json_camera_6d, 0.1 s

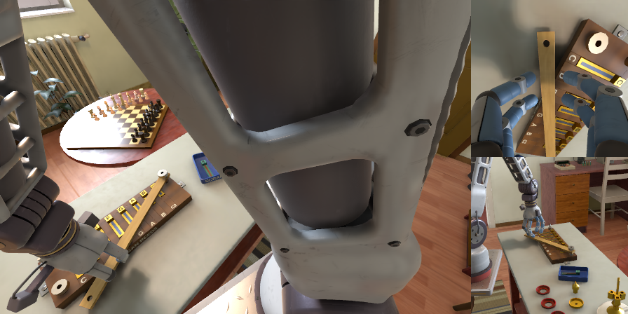R -281 223 414, -6 66 75, -97 -22 12, 36, tips 19 -26 146, 18 26 146, -18 25 146, -18 -26 146. Base. Camera 514, 0 -71 -71
{"arm": {"position": [-0.281, 0.223, 0.414], "rotation": [-0.243, 0.720, -0.650, -0.968, -0.220, 0.118], "gripper": 0.036, "thumb": [0.019, -0.026, 0.146], "index": [0.018, 0.026, 0.146], "middle": [-0.018, 0.025, 0.146], "ring": [-0.018, -0.026, 0.146]}, "base": [0.000, 0.000, 0.000]}

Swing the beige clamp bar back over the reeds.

{"arm": {"position": [-0.281, 0.224, 0.414], "rotation": [-0.241, 0.719, -0.652, -0.969, -0.219, 0.117], "gripper": 0.036, "thumb": [0.019, -0.026, 0.146], "index": [0.018, 0.026, 0.146], "middle": [-0.018, 0.025, 0.146], "ring": [-0.018, -0.025, 0.146]}, "base": [0.000, 0.000, 0.000]}
